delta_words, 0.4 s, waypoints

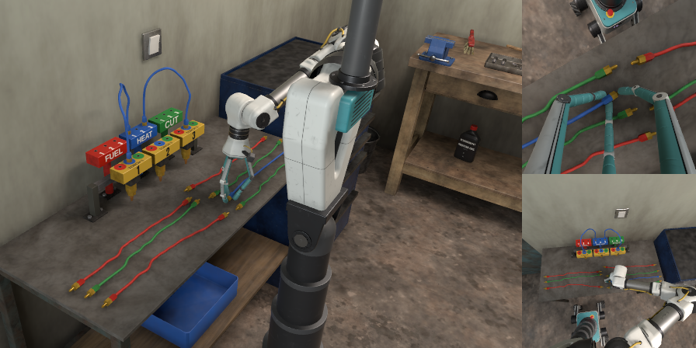R -22 916 1323, -6 99 -11, -100 -6 -3, 21, tips 0 -13 200, 24 13 200, -9 6 200. Base. Camera 929, 4 53 85, 100 -8 0

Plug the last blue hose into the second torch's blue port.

R right 2 tipnear 15 tipleft 7 close 4t500500500i498500500m502498500 B500500500
